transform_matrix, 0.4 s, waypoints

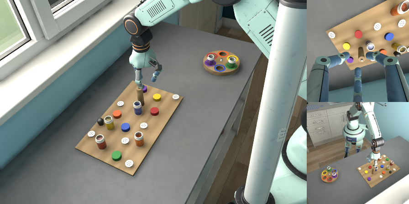R 467 326 160, 1 0 -100, 14 99 0, 45, tips 0 -31 146, 26 15 146, -27 15 147. Base. Camera -308 482 854, 68 -16 -72, -29 -96 -6
matrix: -0.989 0.145 0.014 0.467 0.145 0.989 -0.005 0.326 -0.014 -0.003 -1.000 0.160; gripper: 0.045; thumb: 0.000 -0.031 0.146; index: 0.026 0.015 0.146; middle: -0.027 0.015 0.147
base: 0.000 0.000 0.000

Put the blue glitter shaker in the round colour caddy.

matrix: -0.988 0.153 0.011 0.448 0.154 0.988 0.006 0.372 -0.010 0.008 -1.000 0.113
